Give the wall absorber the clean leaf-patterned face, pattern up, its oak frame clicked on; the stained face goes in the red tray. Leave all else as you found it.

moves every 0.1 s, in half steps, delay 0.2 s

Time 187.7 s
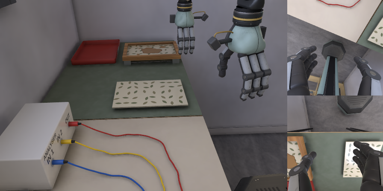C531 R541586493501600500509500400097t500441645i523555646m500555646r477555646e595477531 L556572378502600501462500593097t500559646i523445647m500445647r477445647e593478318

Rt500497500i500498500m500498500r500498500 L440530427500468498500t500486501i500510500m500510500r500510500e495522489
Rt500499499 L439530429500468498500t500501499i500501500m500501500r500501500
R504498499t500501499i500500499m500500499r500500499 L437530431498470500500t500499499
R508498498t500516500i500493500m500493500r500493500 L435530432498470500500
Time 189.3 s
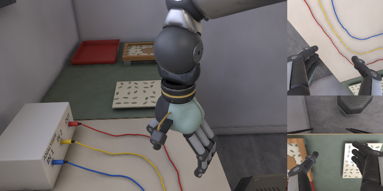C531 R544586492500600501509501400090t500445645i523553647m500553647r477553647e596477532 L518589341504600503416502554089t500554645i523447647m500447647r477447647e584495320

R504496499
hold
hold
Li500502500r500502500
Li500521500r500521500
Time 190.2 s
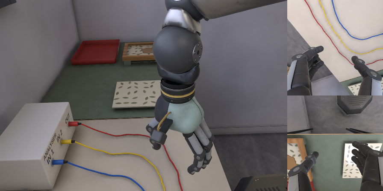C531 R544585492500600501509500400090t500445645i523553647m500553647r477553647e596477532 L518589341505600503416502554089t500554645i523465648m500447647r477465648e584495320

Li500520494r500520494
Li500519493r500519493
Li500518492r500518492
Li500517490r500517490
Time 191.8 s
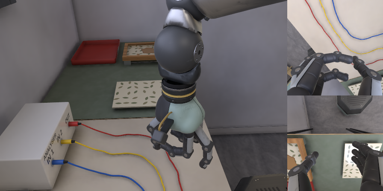C531 R544585492500600501509500400090t500445645i523553647m500553647r477553647e596477532 L518589341505600503416502554089t500555645i523523606m500447647r477523606e585495320

Ri500482501r500482501 Li500499494r500499494
Ri500479499r500479499 Li500499495r500499495
Ri500480497r500480497
Ri500480496r500480496
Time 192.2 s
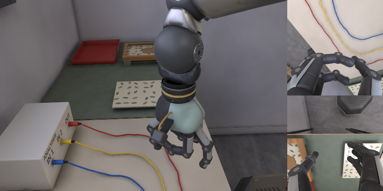C531 R544585492500600501509500400090t500445645i523536647m500553647r477536647e596477532 L518589341505600503416502554088t500553645i523522599m500447647r477522599e585495320

Ri500481494r500481494
Ri500481493r500481493
Ri500482492r500482492
Ri500483491r500483491
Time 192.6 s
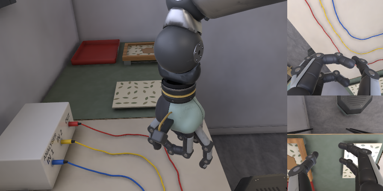C531 R544585492500600501509500400090t500445645i523511641m500553647r477511641e596477532 L518589341505600503416502554089t500554645i523522598m500447647r477522598e585495320

Ri500484489r500484489
Ri500485488r500485488
Ri500486488r500486488
Ri500487487r500487487
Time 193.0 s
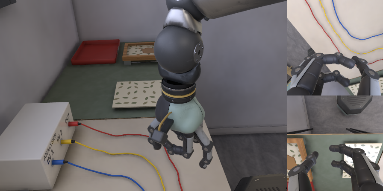C531 R544585492500600501509500400090t500445645i523491628m500553647r477491628e596477532 L518589341505600503416502554089t500555645i523522598m500447647r477522598e585495320

Ri500491488r500491488
R503498503i500494490r500494490
R502496510500502502500i500497492r500497492
R501492518500504502500i500499493r500499493
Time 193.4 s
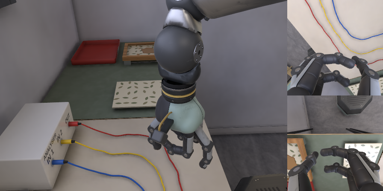C531 R544585492500600501509500400090t500445645i523478614m500553647r477478614e597477532 L518589341505600503416502554089t500555645i523522598m500447647r477522598e585495320

R500490525499506504500i500500493r500500493
R502490532499508504500i500500493r500500493
R504490538499510504500i500500494r500500494
R505490542499512504500i500501494r500501494e526500520
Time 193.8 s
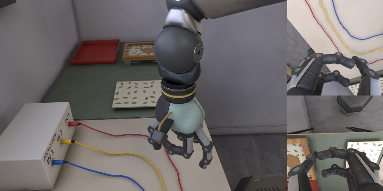C531 R544584498498600500504500400089t500445645i523477605m500553647r477477605e601477536 L518589341505600503416502554089t500555645i523522598m500447647r477522598e585495320

R506490546498512507500i500501495r500501495e533500523
R508490548498512507500e536506528
R511492551497514505500e537512530
R513496552495516505500i500500499r500500499e541518533
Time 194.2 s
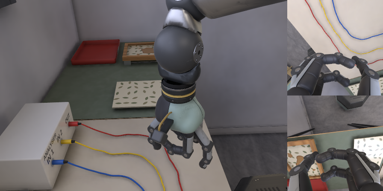C531 R545582508494600498495498400089t500446645i523478598m500553647r477478598e609478543 L518589341505600503416502554089t500555645i523522598m500447647r477522598e585495320

R516500547493516506500e546524536
R519506543491514506500e545526532
R522512538491514504500
R522516530489514505500
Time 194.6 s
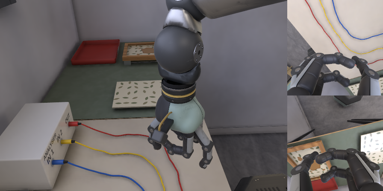C531 R548583518489599494484492402090t500445645i523478597m500553647r477478597e620484551 L518589341505600503416502554089t500555645i523522598m500447647r477522598e585495320

R521522519487514505500e541550531
R522528507484512504500
R519534493484508502500
R517540479482506502500
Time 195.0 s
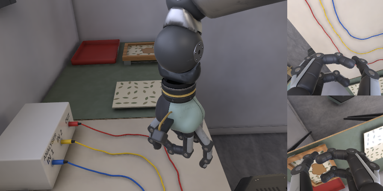C531 R552588523485598485475481405090t500445645i523478597m500553647r477478597e630496559 L518589341505600503416502554089t500555645i523522598m500447647r477522598e584495320

R513540464480504503500e516574513
R509540448480500503500e509584510
R506538433480496503500e498590507
R501536415478494503500e485596498
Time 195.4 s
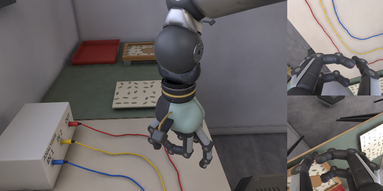C531 R554597515482594471472467410090t500445645i523478597m500553647r477478597e634512562 L518589341505600503416502554089t500555645i523522598m500447647r477522598e584495320

R495532400478490503500e477598489
R492526387481484505500e462596481
R490514379483480506500e450582474
R491506366483478506500e440574466
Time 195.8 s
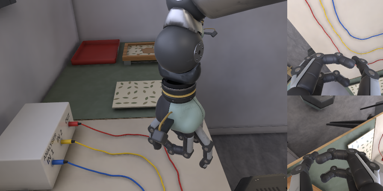C531 R552605494483588455481452414090t500445645i523478597m500553647r477478597e630531560 L518589341505600503416502554089t500555645i523522598m500447647r477522598e584495320

R492496364485476506500e432564460
R496490361487472507500e424552453
R501484357490468511500e418542446
R506476362493466512500e415528441
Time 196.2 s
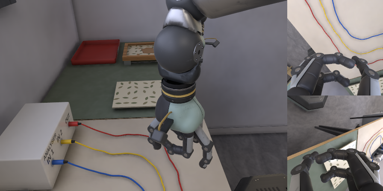C531 R550605464489581443499442418090t500445645i523478597m500553647r477478597e615545551 L518589341505600503416502554089t500555645i523522598m500447647r477522598e584495320

R512472367495464514500e414516437
R518470376498464515500e415504435
R524468383502464516500e416494430
R527470396506466517500e420482429
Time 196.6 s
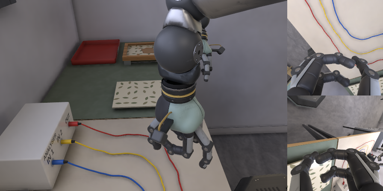C531 R552599434498578438527441424090t500445645i523478597m500553647r477478597e597549538 L518589341505600503416502554089t500555645i523522598m500447647r477522598e585495320

R530474406506466517500e424468429
R532476415509466518500e430462427
R531480428511466520500e436456426
R530484441513470519500e445452431
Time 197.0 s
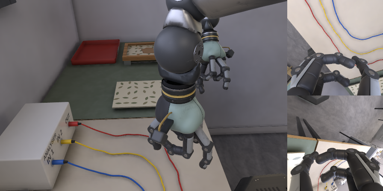C531 R558594413503582443554450432090t500445645i523478597m500553647r477478597e580543523 L518589341505600503416502554089t500555645i523522598m500447647r477522598e585495320

R527488452515472519500e455452435
R524492463516474521500e461448436
R516496475515480519500e468442448
R511498485515486517500e475444451
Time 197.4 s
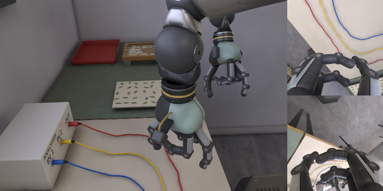C531 R563592402502588453574467441090t500445645i523478597m500553647r477478597e569532508 L518589340505600503416502554089t500555645i523522598m500447647r477522598e585495320

R504500493516490514500e481446459
R500500498514492513500e486450462
R495502505513496511500e491460471
R492502508513498511500e493460473
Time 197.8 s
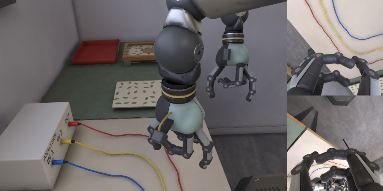C531 R564592400495593463582483446090t500445645i523478597m500553647r477478597e565520499 L518589340505600503416502554089t500555645i523522598m500447647r477522598e585495320

R492504510511500510500e496464476
R492500510508502508500e498470484
R492498510508502506500e498476486
R494500510505502505500e500480485
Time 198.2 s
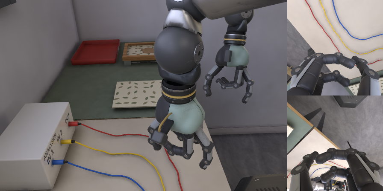C531 R561593402488595471583493445090t500445645i523478597m500553647r477478597e564511494 L518589340505600503416502554089t500555645i523522598m500447647r477522598e585495320

R496500507503502503500e500486494
R497498505502500501500e500490494
hold
hold
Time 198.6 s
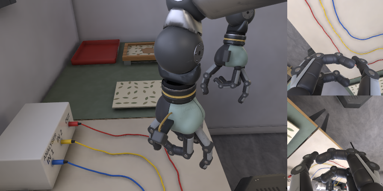C531 R560593403486596474583497444090t500445645i523478597m500553647r477478597e564508493 L518589340505600503416502554089t500555645i523522598m500447647r477522598e585495320

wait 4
R503498503
hold
hold
hold
B501499498
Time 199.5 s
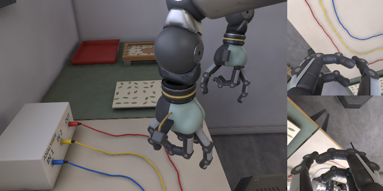C531 R560593403486596474583497444090t500445645i523478597m500553647r477478597e564507493 L518589340505600503416502554089t500555645i523522598m500447647r477522598e585495320

B504498491
B509495482
B514492472
B518489462
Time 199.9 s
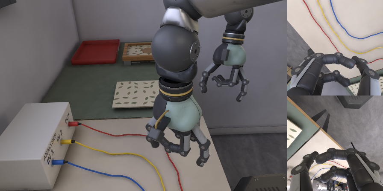C531 R558593407485596475581498442090t500445645i523478597m500553647r477478597e564507497 L515589345504600503417502556089t500554645i523522598m500447647r477522598e580495323

B521487454
B525484446
R505498502 B528482439
B530481434
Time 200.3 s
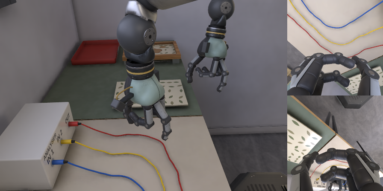C531 R547593428482596477572497431090t500445645i523478597m500553647r477478597e567508516 L496589373505600502426502567089t500554645i523522598m500447647r477522598e558495342

B532479429
B534477425
B535476422
B537476419
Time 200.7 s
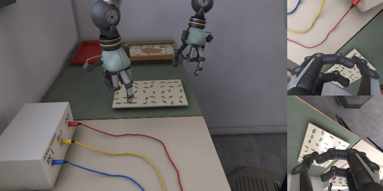C531 R538593463477596481556497417090t500445645i523478597m500553647r477478597e575508545 L476589419505600501442502581089t500554645i523522598m500447647r477522598e530495376

B536476422
B536476421
B534477425
B532479429
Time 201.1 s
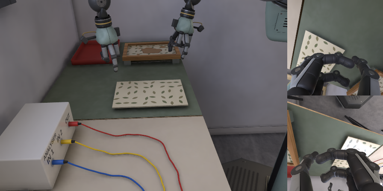C531 R536593505474596487534497406090t500445645i523478597m500553647r477478597e592507575 L465589478506600500464502593089t500554645i523522598m500447647r477522598e507495422

B530480432
B528482437
B526484444
B522487453
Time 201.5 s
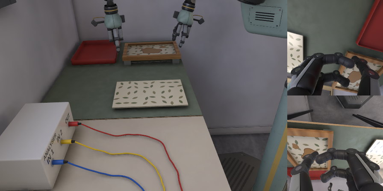C531 R543593539471596493514497401090t500445645i523478597m500553647r477478597e613507596 L469589528505600499484502599089t500554645i523522598m500447647r477522598e498495464

B518489462
B514491470
B509494480
B505497489
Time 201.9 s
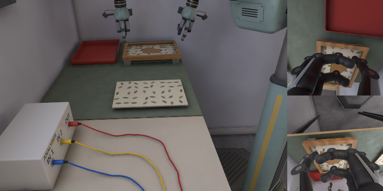C531 R551593559471596496502497400090t500445645i523478597m500553647r477478597e626507606 L475589557505600498496503600089t500554645i523522598m500447647r477522598e496495490

hold
hold
hold
hold
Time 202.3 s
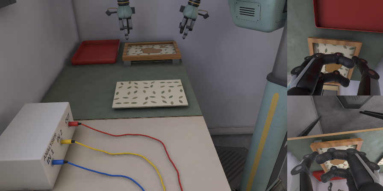C531 R552593561471596497500497400090t500445645i523478597m500553647r477478597e629507608 L476589561505600498498502600089t500554645i523522598m500447647r477522598e496495494

hold
hold
hold
hold
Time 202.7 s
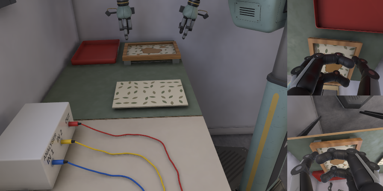C531 R552593561471596497500497400090t500445645i523478597m500553647r477478597e628508608 L476589561505600498498502600089t500554645i523522598m500447647r477522598e496495494

R503504499 L518502498
R503512499501500503500 L536510500
R505524498501500504500 L559520500501500498500
R506532496500500506500 L579526499499500496500
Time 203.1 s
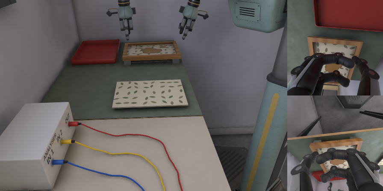C531 R552594561470595498500497400090t500445645i523478597m500553647r477478597e628509608 L480591561505600498498502600089t500554645i523522598m500447647r477522598e496495493

R506538496499500508500 L594532498
R506538496501500509500 L598534499501500496500
R505538498502500507500 L596534498
R505542498500500506500 L592534497499500496500
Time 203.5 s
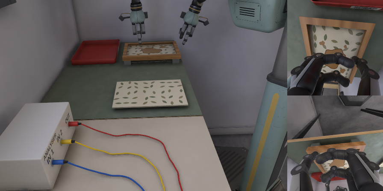C531 R552602560465594497500497400090t500445645i523478597m500553647r477478597e630515609 L499597561507600498498502600089t500554645i523522598m500447647r477522598e494499492

R503546497500498506500 L577534500
R499548497 L558536499
R492542499501500504500 L532532499501498498500
R484532498e491520495 L514528497
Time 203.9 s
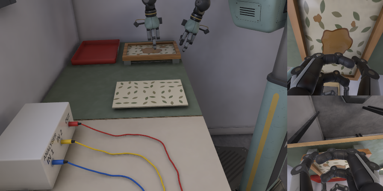C531 R553613560462592497501498400090t500445645i523478597m500553647r477478597e632523609 L515606561509600498498502600089t500554645i523522598m500447647r477522598e495504496

R478518496 L505522498
R473504497500500500500 L503516497
R481496500 L504518495
R487490500 L503518497
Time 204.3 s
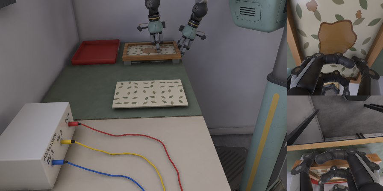C531 R548618560461592498501498400090t500445645i523478597m500553647r477478597e629526608 L517609561510600500497500600089t500554644i523522598m500447647r477522598e494506496

R489486500
R489484500
R491486501
hold
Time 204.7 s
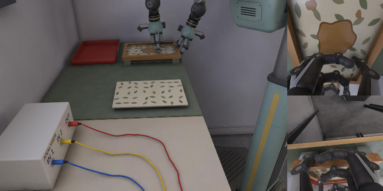C531 R548616560462592497501498400090t500445645i523478597m500553647r477478597e628526608 L517610561509600501496499600089t500553644i523522598m500446647r477522598e494507495

R498496499 L502514494
R506498500 L500510494
R515500501 L500498494
R522500499 L499488496
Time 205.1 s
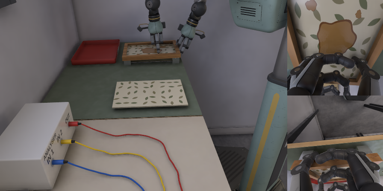C531 R548616560461592497501498400090t500445645i523478597m500553647r477478597e629526608 L517609561510600501497500600089t500553644i523522598m500446647r477522598e494507495

R520498499 L501482498
R515496499 L503478499
R510496497 L503486497
hold
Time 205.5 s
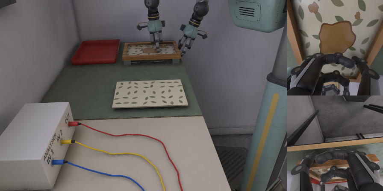C531 R551616560461592497501497400090t500445645i523478597m500553647r477478597e632526609 L517607561510599498497502600090t500554645i523522598m500447647r477522598e494505495

L501498498
hold
hold
hold
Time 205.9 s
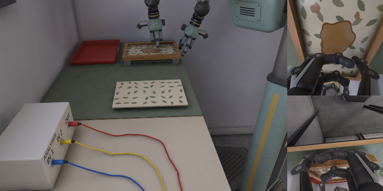C531 R552616560461592497501498400090t500445645i523478597m500553647r477478597e632526609 L517606561510599498497502600090t500554645i523522598m500447647r477522598e495505495

hold
L503498499
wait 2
R502496501501500496500 L490494499
R502494501501500492500 L475488499
R499494497500500487500 L449484499e501484496
R499492497499500485500 L427484497499502502500e501484496
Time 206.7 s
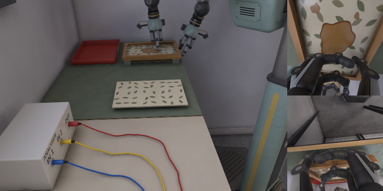C531 R552616560463593498501498400090t500445645i523478597m500553647r477478597e630524609 L515605561510599498497502600090t500554645i523522598m500447647r477522598e494504495

R499492497500500483500 L410488497501502504500
R498492499500500481500 L401494497
R498492499500500481500 L397498497501500504500
R498492499500500481500 L399500498501500504500
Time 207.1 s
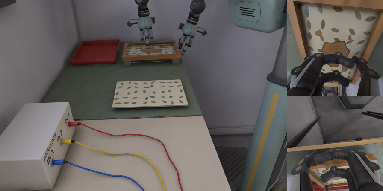C531 R552614560474597497501497400090t500445645i523478597m500553647r477478597e623521606 L498603561508600498498502600090t500554645i523522598m500447647r477522598e494502493

R498492499502500482500 L403500497500500506500
R498492499502500484500 L411504498
R499494497501500485500e467482480 L431516497501500504500
R498496499500500487500e469476478 L454530498e510542527
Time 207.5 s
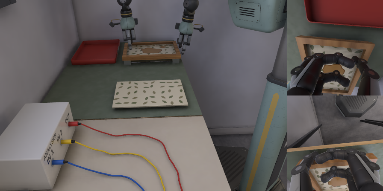C531 R551613560488599498500498400090t500445645i523478597m500553647r477478597e615518602 L475603560506600498498502600090t500554645i523522598m500447647r477522598e495504497

R494496498 L482532498e508542520
R492498499e485484488 L503528499500500500500
R487498500501500504500 L518514498499500496500
R483498500500500506500 L526502499500500494500
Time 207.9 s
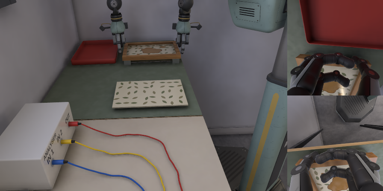C531 R550613560495600498500498400090t500445645i523478597m500553647r477478597e610514598 L466610560505600498498502600090t500554645i523522598m500447647r477522598e496511499

R484498498500500506500 L523498500500500494500
R482496498499500508500 L523500500500500494500
R482496498 L525502501
hold
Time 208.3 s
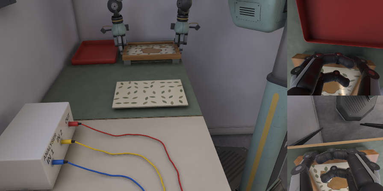C531 R548613560493600498500498400090t500445645i523478597m500553647r477478597e610514598 L468610560508600498497502600090t500555645i523522598m500447647r477522598e496511499

hold
R482486498 L525492502
R482476498 L525482502
R482460502 L525466502
